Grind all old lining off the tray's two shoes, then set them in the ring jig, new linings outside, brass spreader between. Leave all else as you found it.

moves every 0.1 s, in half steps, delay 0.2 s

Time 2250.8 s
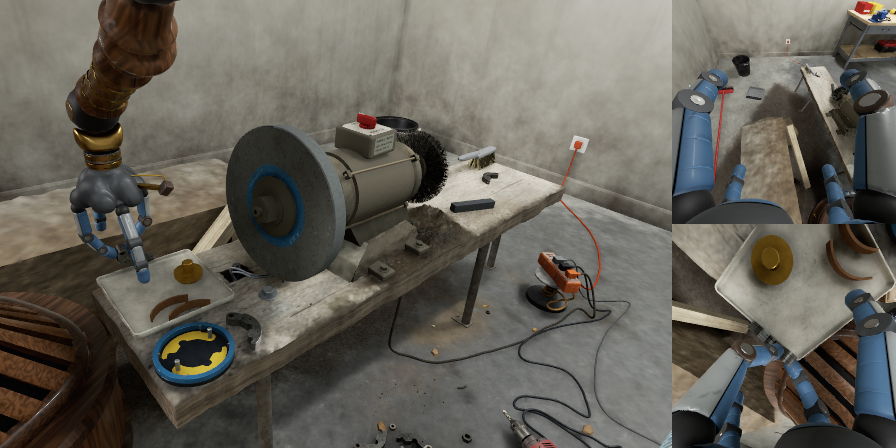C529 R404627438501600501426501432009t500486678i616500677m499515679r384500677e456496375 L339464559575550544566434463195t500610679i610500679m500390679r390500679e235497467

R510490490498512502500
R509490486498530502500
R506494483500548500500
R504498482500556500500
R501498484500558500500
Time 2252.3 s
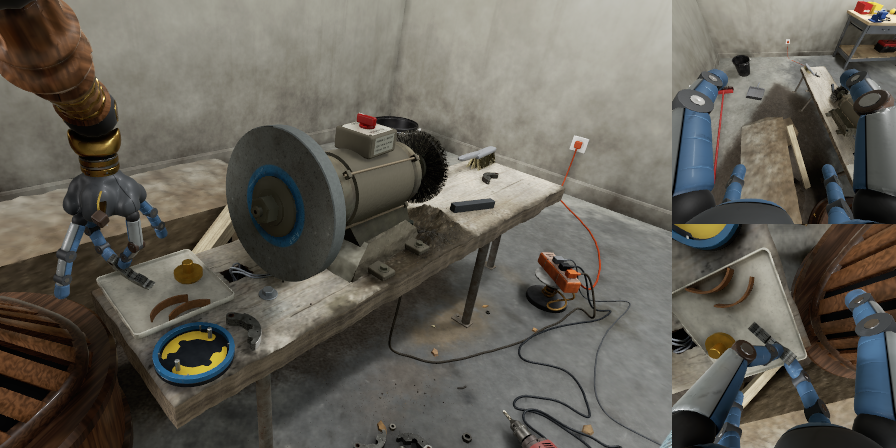C529 R408625425500600501414499551009t500485679i616500677m500515679r384500677e432497343 L339464559575550544566434463195t500610679i610500679m500390679r390500679e235497468

R506506481500556500500
R506508483500550500500
R504516491500530500500
R500520498498510500500
R498514502
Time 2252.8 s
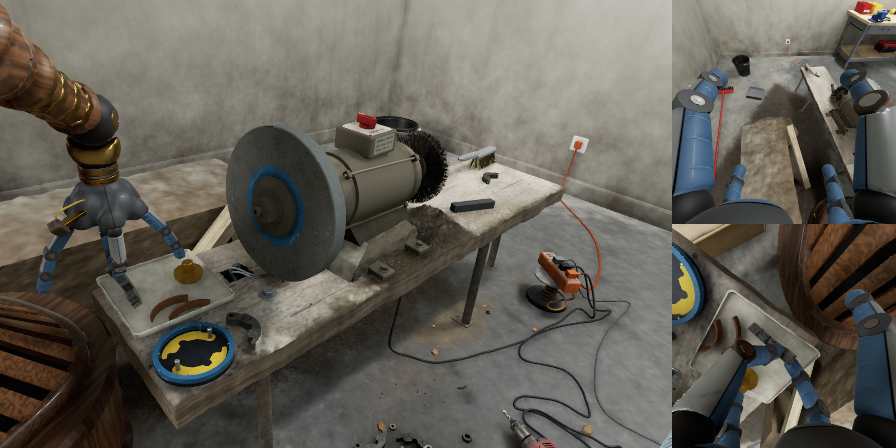C529 R410627420499600501449499586009t500485679i616500677m500515679r384500677e420497336 L339464559575550544566434463195t500610679i610500679m500390679r390500679e235497468

Rm502487493
R500500500500500498500
hold
hold
R492504498
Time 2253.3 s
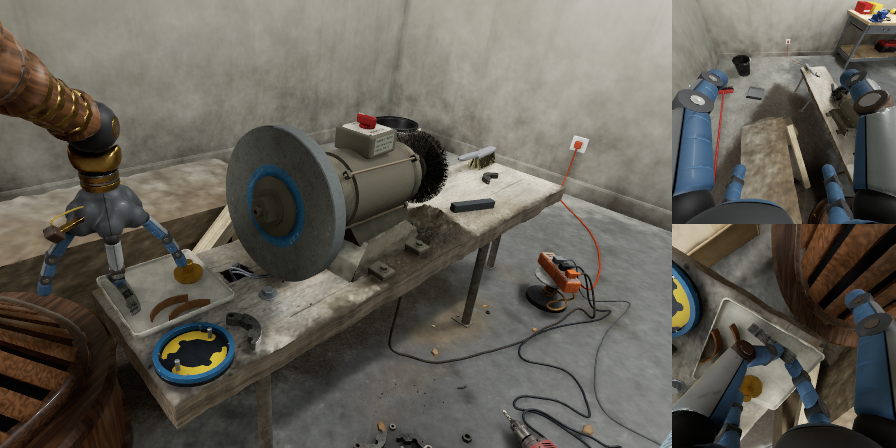C529 R410629420500600500451500587009t500485679i616500677m501515679r384500677e419498337 L339464559575550544566434463195t500610679i610500679m500390679r390500679e235497468

R488506498500502500500m500487493
R495502503
R507500507
R513500509
R516502510
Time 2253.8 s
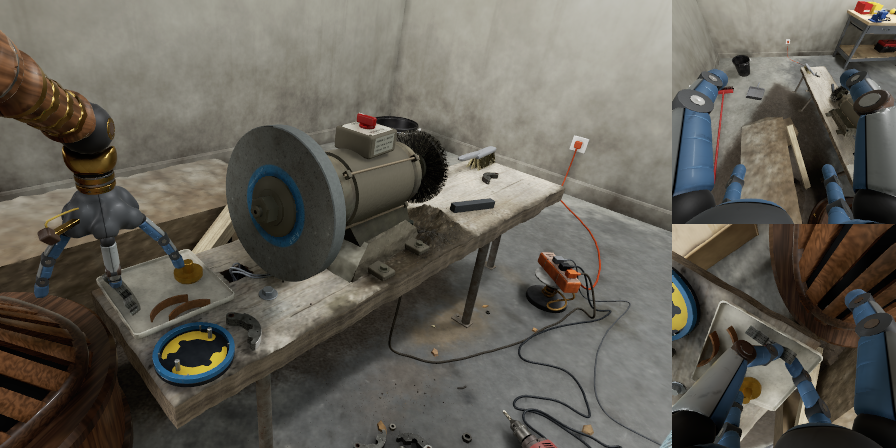C529 R409629420500600501451499587009t500485679i616500677m501515679r384500677e418498337 L339464559575550544566434463195t500610679i610500679m500390679r390500679e235497468

R516502511
R514504511
R514504509
R514502509m499487493
R514502509
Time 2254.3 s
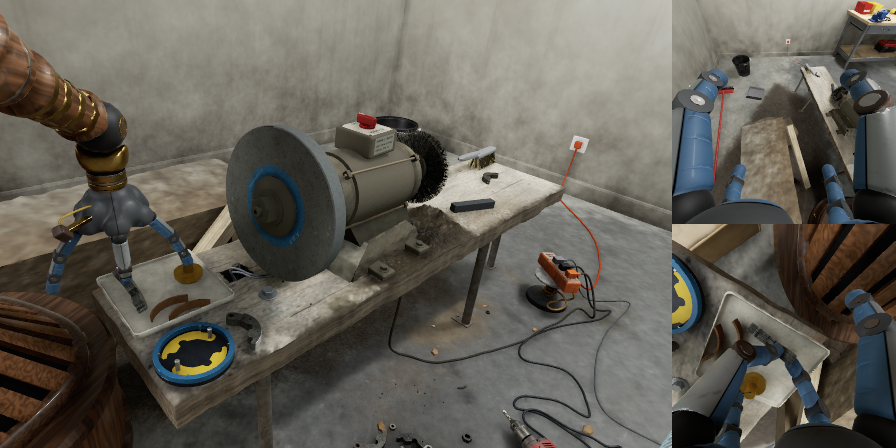C529 R413629422500600500451500587009t500486678i616500677m501515679r384500677e419499339 L339464559575550544566434463195t500610679i610500679m500390679r390500679e235497468

R516504510
R516504510
R514506511
R514508511
R514508509
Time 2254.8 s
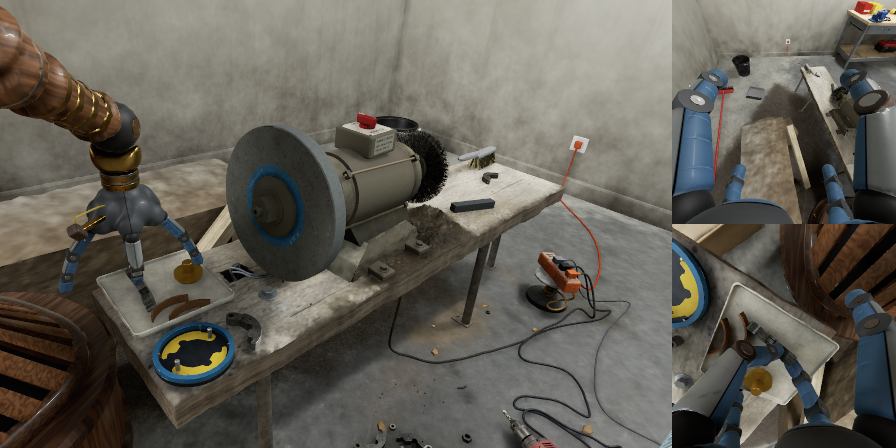C529 R418630424500600500451500587009t500486678i616500677m499516679r384500677e420500341 L339464559575550544566434463195t500610679i610500679m500390679r390500679e235497468

R515512507
R515514507t500506497m501485491
R509510504
R504506503500500500500
Rt500504498m503482490
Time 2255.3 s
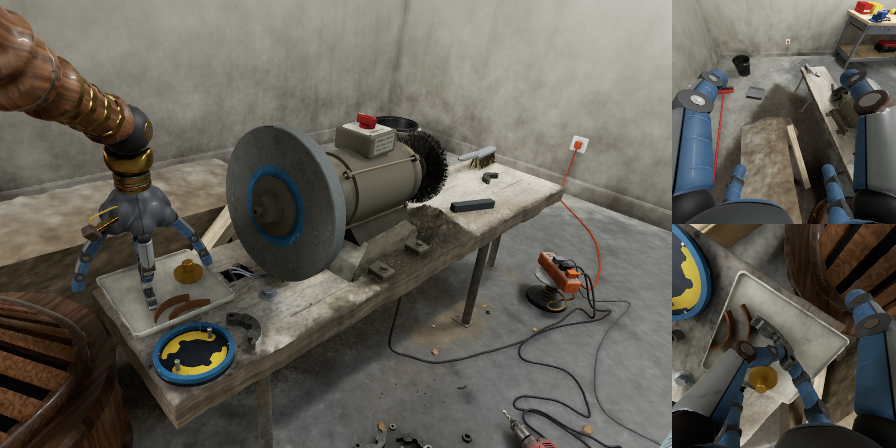C529 R422631426500600500451500587010t500488677i616500677m499518680r384500677e420501343 L339464559575550544566434463195t500610679i610500679m500390679r390500679e235497468

hold
R498502500
R498494500e510492490
R496484499500498500500
R494478501500492500500
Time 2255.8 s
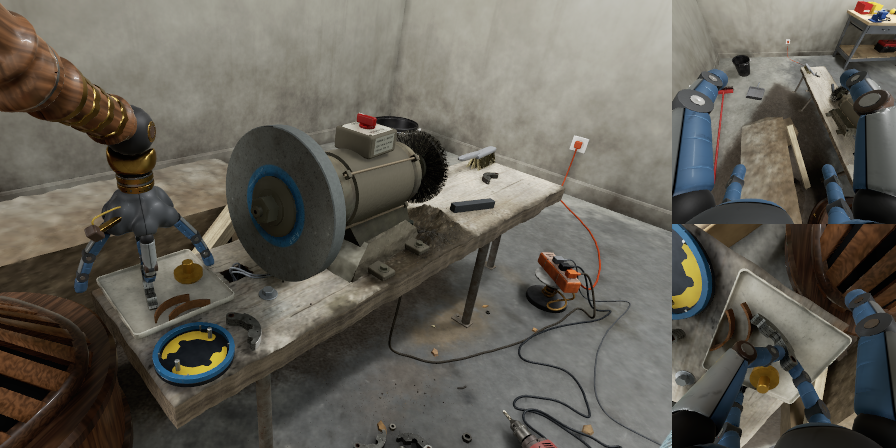C529 R422631426500600500452500587010t500488677i616500677m499517680r384500677e421500343 L339464559575550544566434463195t500610679i610500679m500390679r390500679e235497468

R490478500500484498500
R486488499498466498500t500508496m499486492
R482498500496450499500
R481502502496444499500
R482500500496444499500
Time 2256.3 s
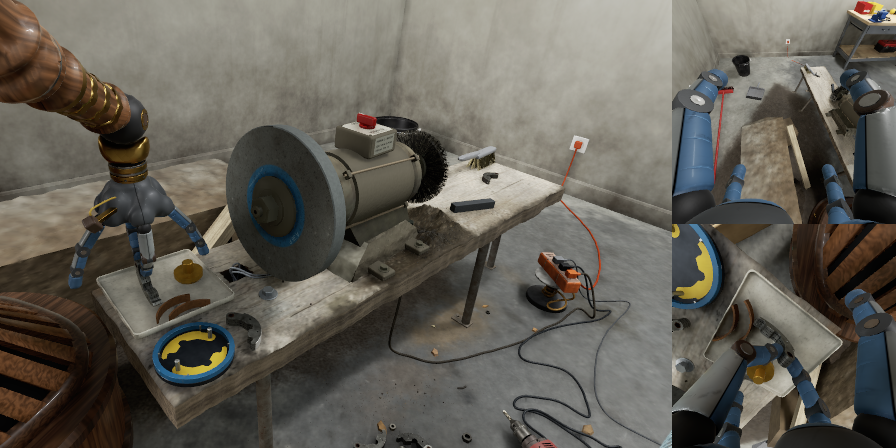C529 R419627426501600500436501576009t500485679i616500677m501514679r384500677e427498342 L339464558575550544566434463195t500610679i610500679m500390679r390500679e235497467

R482500500496444499500
R482502500496444499500
R480502500496444499500e550490525
R479502502496444499500
R481502502496444501500
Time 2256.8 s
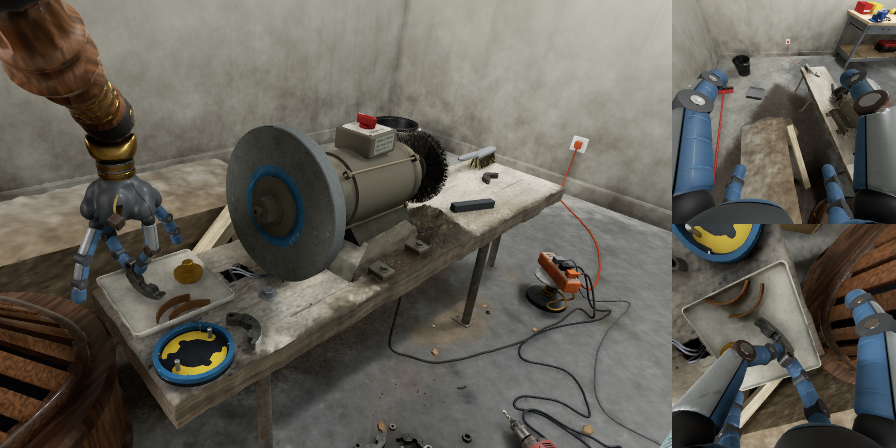C529 R414627425503600497404504527009t500485679i616500677m501514679r384500677e439497349 L339464559575550544566434463195t500610679i610500679m500390679r390500679e235497467

R482502500496446501500
R482500500496446501500
R480500500494444501500
R482502500494444501500
R482504500492446498500
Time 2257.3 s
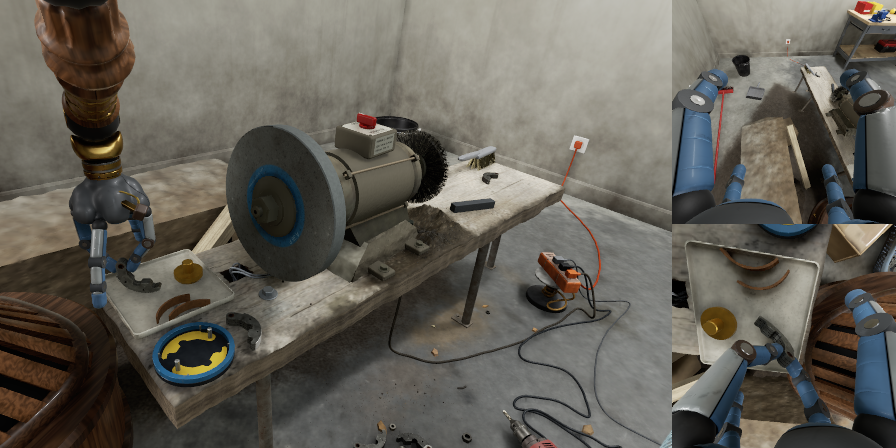C529 R409627425504600495402503480009t500485679i616500677m501514679r384500677e449496359 L339464559575550544566434463195t500610679i610500679m500390679r390500679e235497467

R485508503481452492500
R487512505471460482500
R493516507462470476500
R494516507461478474500
R495510503473488480500
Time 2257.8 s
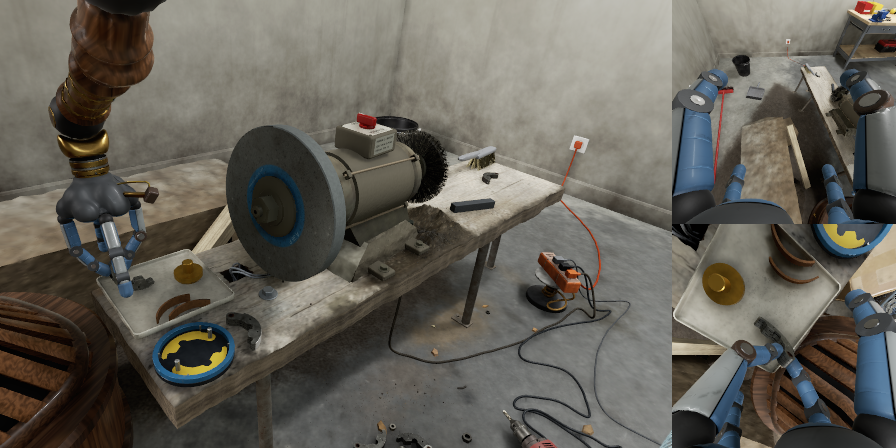C529 R406629425517597482421502438009t500485679i616500677m501514679r384500677e446502377 L339464559575550544566434463195t500610679i610500679m500390679r390500679e235497468

R498504502
hold
hold
R495504505
R492504511498502500500
